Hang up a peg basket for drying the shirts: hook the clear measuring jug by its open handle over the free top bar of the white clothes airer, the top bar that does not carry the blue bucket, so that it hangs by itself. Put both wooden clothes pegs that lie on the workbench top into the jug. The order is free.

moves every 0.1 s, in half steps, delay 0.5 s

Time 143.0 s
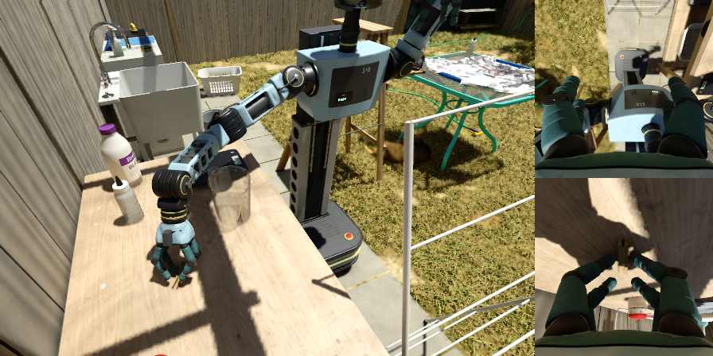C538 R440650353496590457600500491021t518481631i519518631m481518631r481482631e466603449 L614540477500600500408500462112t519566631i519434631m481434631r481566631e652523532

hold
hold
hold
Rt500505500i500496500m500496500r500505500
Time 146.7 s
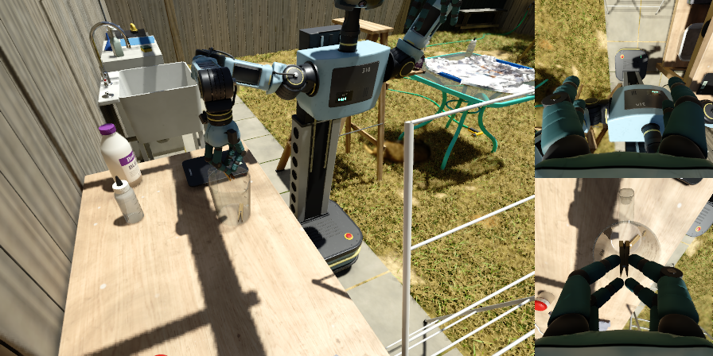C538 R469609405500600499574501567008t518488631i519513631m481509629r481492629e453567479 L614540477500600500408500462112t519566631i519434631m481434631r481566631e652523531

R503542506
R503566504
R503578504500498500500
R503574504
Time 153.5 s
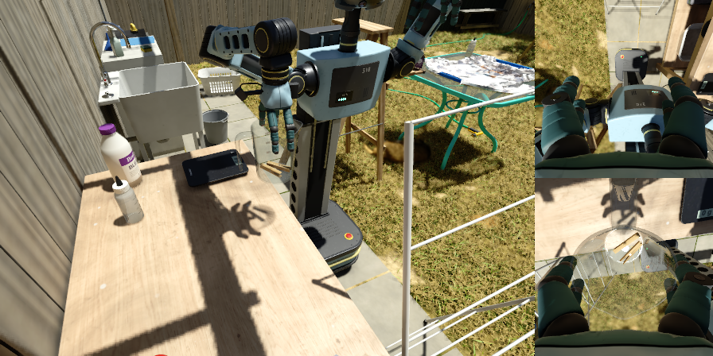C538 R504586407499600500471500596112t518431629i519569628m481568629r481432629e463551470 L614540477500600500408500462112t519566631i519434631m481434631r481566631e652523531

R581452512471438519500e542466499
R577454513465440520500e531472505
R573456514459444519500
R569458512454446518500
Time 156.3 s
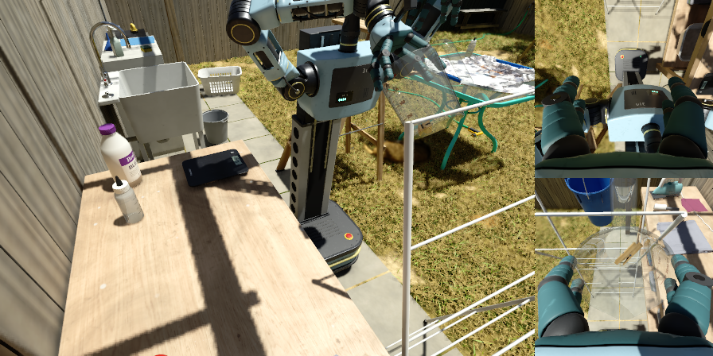C538 R573552401531558424407500463112t518431629i519569628m481568629r481432629e484534465 L615540477500600500408500462112t519566631i519434631m481434631r481566631e652524531

R521548448e522526451
R519542456
R515534469
R509520482
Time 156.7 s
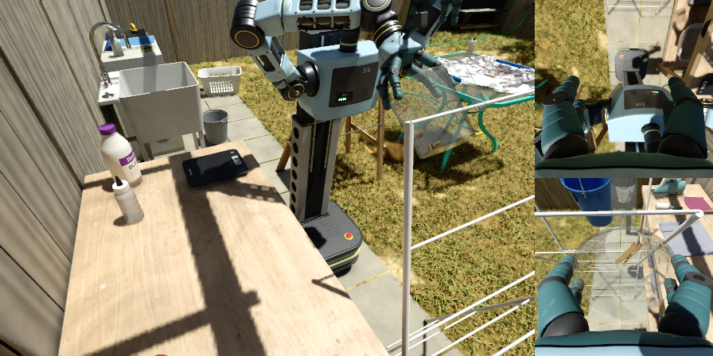C538 R576559391531558425407501463112t518431629i519569628m481568629r481432629e487535459 L615540477500600500408500462112t519566631i519434631m481434631r481566631e652523531

hold
hold
hold
hold
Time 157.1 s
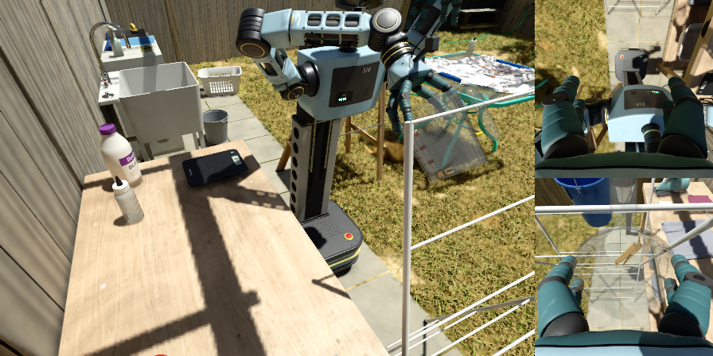C538 R580567382531558425407501463112t518431629i519569628m481568629r481432629e491539451 L615540477500600500408500462112t519566631i519434631m481434631r481566631e652523532

hold
hold
hold
R499498504
hold
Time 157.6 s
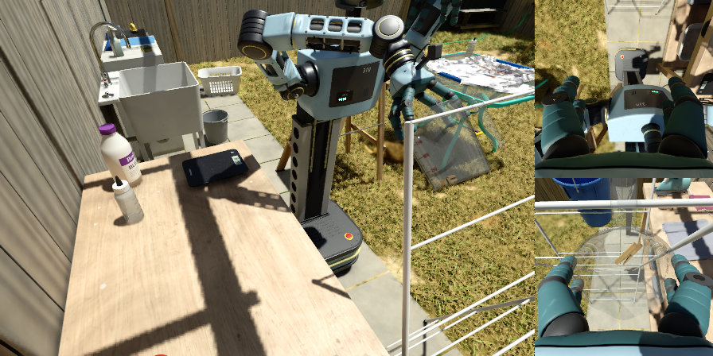C538 R581569380531558424407501463112t518431629i519569628m481568629r481432629e492540449 L615540477500600500408500462112t519566631i519434631m481434631r481566631e652523532

hold
R498498502
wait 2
R500500502
R500504502t500512504i501480506r501516505
R502508500
R502510500
R502510498
R502510498e502512489
R502510498e502516486
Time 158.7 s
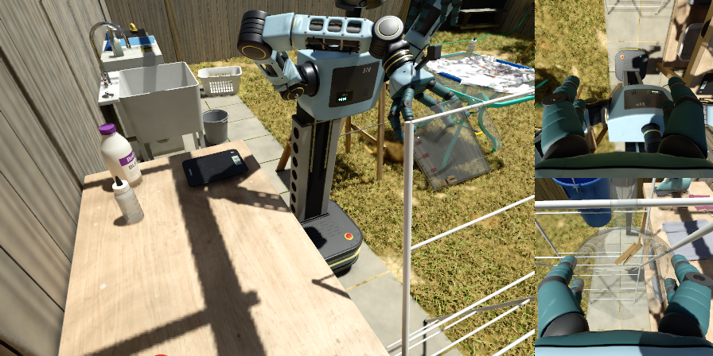C538 R580569380531558424407501463112t518431629i519569628m481568629r481432629e492540449 L615540477500600500408500462112t519566631i519434631m481434631r481566631e652523532

R502512498e501518484
R502512498e502514486
R498496502e503496504
hold
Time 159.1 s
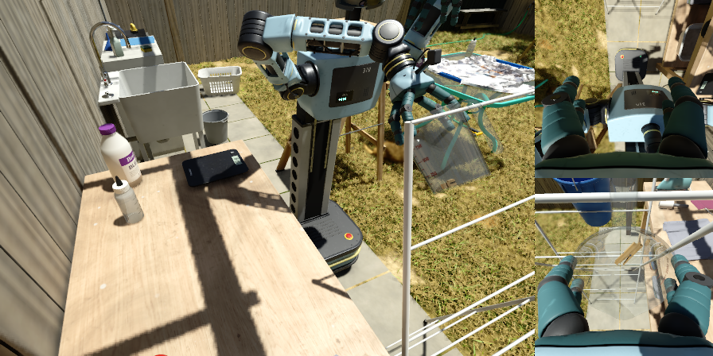C538 R581571380531558424407501462112t518432629i519569628m481568629r481432629e492540449 L615540477500600500408500462112t519566631i519434631m481434631r481566631e652523532

hold
hold
hold
hold
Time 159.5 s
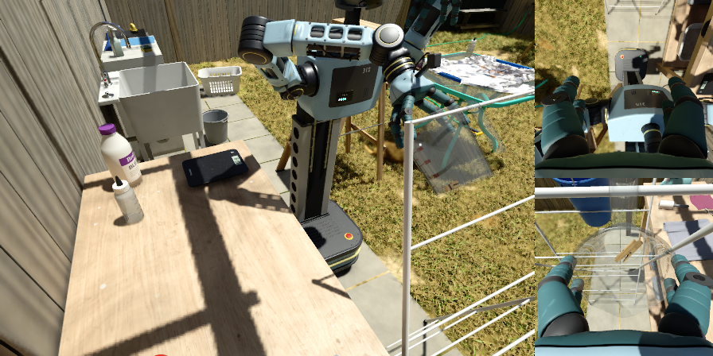C538 R581572379531557424407501463112t519431629i519569628m481567629r481432629e492542447 L615540477500600500408500462112t519566631i519434631m481434631r481566631e652523531

R501498504t499506502i500490503m500491503r500508502
Rt500501500i500499500m500501500r500499500
Rt500498500i500502500m500502500r500498500
Rt500496500i500504500m500504500r500496500
Rt500497499i500502499m500502499r500498499
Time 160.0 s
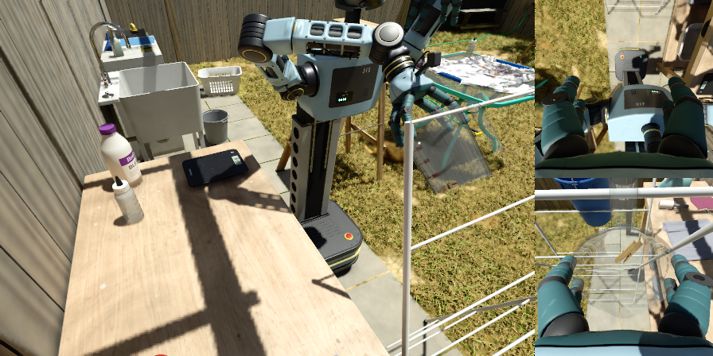C538 R581572379531557424407501463112t519431629i519569628m481567629r481432629e492541448 L615540477500600500408500462112t519566631i519434631m481434631r481566631e652524531

Rt500504501i500493502m500494502r500506502
R496492511t500503500i500496501m500496501r500504501
R490482526t500500501i500501500m500501500r500499500
R480464548t500496498i500505498m500504498r500496498
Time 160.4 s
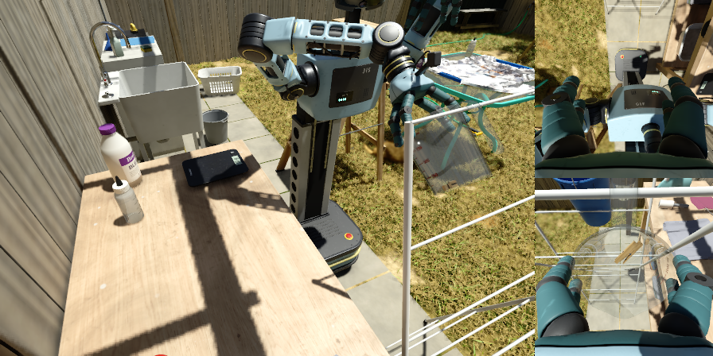C538 R581572379531558424407501463112t518429628i519572627m481571628r481429628e492541448 L615540477500600500408500462112t519566631i519434631m481434631r481566631e652524531

R470448572t500494497i500506497m500506497r500494497
R464436585t500491494i500508495m500508495r500492495
R463432592t500494495
R466438583t500497497e467494532
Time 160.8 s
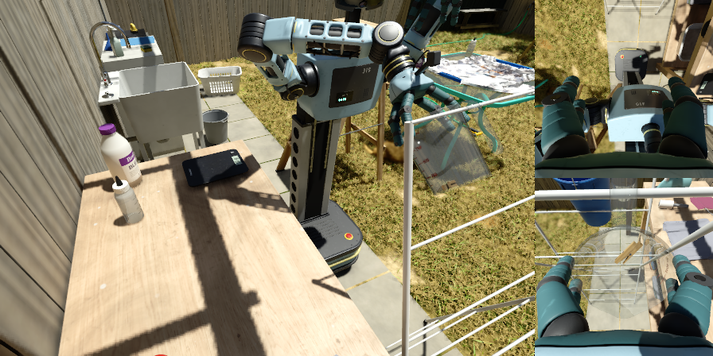C538 R581571380531557424407501463112t518429628i519570628m481570628r481430628e492541448 L615540477500600500408500462112t519566631i519434631m481434631r481566631e652524531

R473452566m500502498r500498498e476498525
R481466544
R490482526
hold
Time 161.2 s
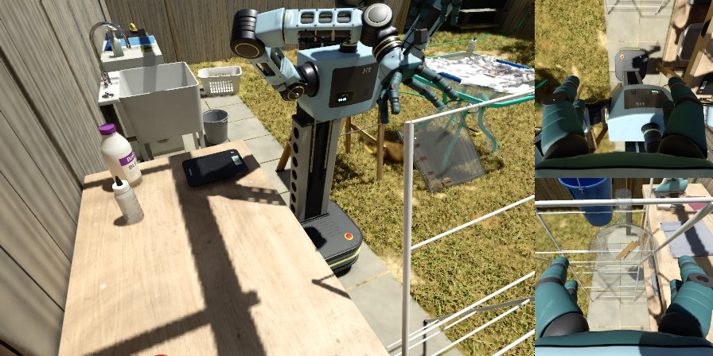C538 R576563391531557424407501462112t518421624i519578624m481577625r481423625e487540453 L615540477500600500408500462112t519566631i519434631m481434631r481566631e652524532

hold
hold
R500498502
hold
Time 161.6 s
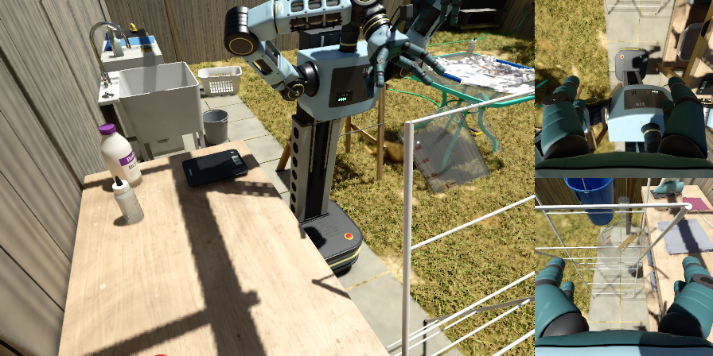C538 R572555401531557424407501462112t518420622i519580622m481580622r481420622e482539458 L615540477500600500408500462112t519566631i519434631m481434631r481566631e652523531

hold
hold
hold
hold
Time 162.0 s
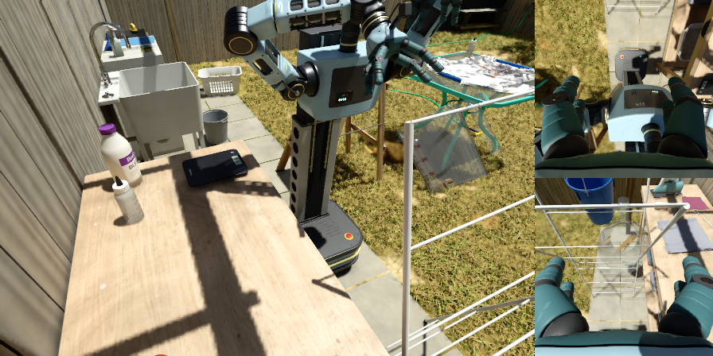C538 R571555402531557424407501462112t518420622i519580622m481580622r481420622e481539459 L615540477500600500408500462112t519566631i519434631m481434631r481566631e652524531

hold
hold
hold
hold
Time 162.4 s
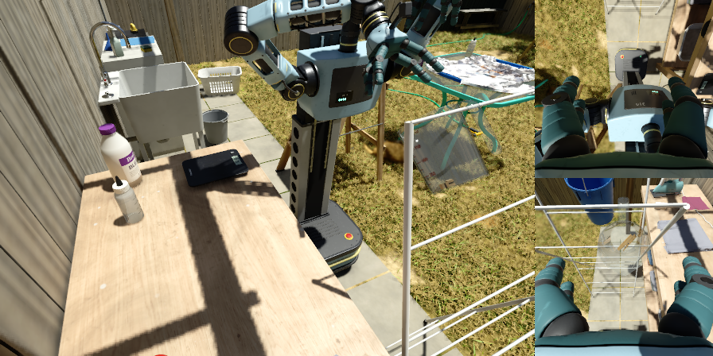C538 R571555402531557424407501463112t518420622i519580622m481580622r481420622e481539459 L615540477500600500408500462112t519566631i519434631m481434631r481566631e652524531

hold
hold
hold
hold
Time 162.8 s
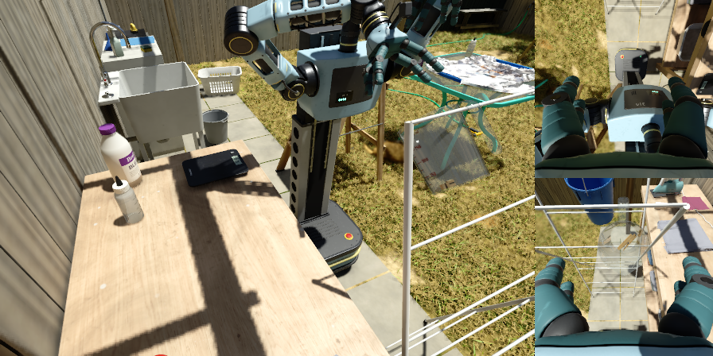C538 R571555402531557424407501462112t518420622i519580622m481580622r481420622e481539459 L615540477500600500408500462112t519566631i519434631m481434631r481566631e652524531

hold
hold
hold
hold
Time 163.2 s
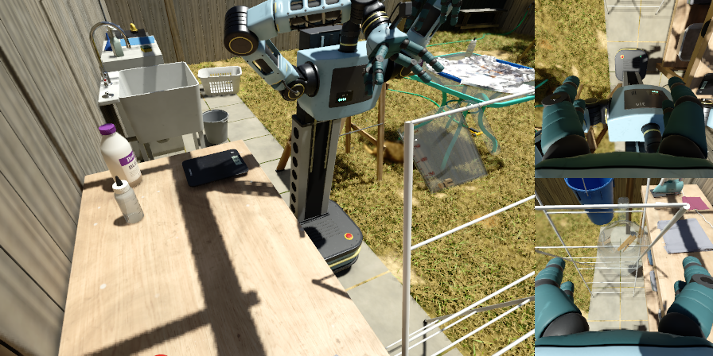C538 R571555402531557424407501462112t518420622i519580622m481580622r481420622e481539459 L615540477500600500408500462112t519566631i519434631m481434631r481566631e652524531

hold
hold
hold
hold
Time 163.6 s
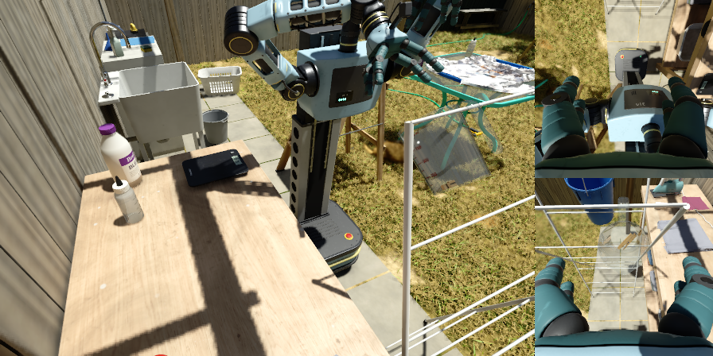C538 R571555402531557424407501462112t518420622i519580622m481580622r481420622e481539459 L615540477500600500408500462112t519566631i519434631m481434631r481566631e652524531

hold
hold
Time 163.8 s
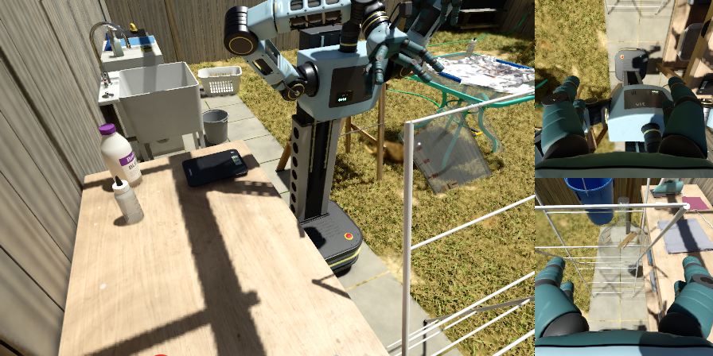C538 R571555402531557424407501462112t518420622i519580622m481580622r481420622e481539459 L615540477500600500408500462112t519566631i519434631m481434631r481566631e652524531

hold
hold
hold
hold
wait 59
done
